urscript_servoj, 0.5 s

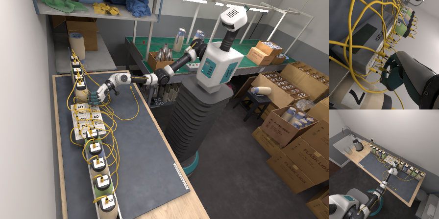R joints 46 4 58 42 -35 -122, 786 -232 146, 91 -31 -26, 31 95 -5, 0, tips 17 37 106, 18 58 108, 7 45 63, -10 43 55, -22 42 50. Torso joints 427. Base. Camera 963 549 870, -54 -49 -68, -79 57 21
servoj([0.8078, 0.0752, 1.0107, 0.7311, -0.6139, -2.1255])
rq_move(255)
set_thumb([0.017, 0.037, 0.106])
set_index([0.018, 0.058, 0.108])
set_middle([0.007, 0.045, 0.063])
set_ring([-0.010, 0.043, 0.055])
set_little([-0.022, 0.042, 0.050])
set_torso([0.427])
set_base([0.000, 0.000, 0.0000])

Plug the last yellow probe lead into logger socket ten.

servoj([0.8026, 0.0744, 0.9784, 0.7577, -0.5902, -2.1665])
set_thumb([0.018, 0.044, 0.104])
set_index([0.019, 0.052, 0.105])
set_ring([-0.010, 0.043, 0.056])
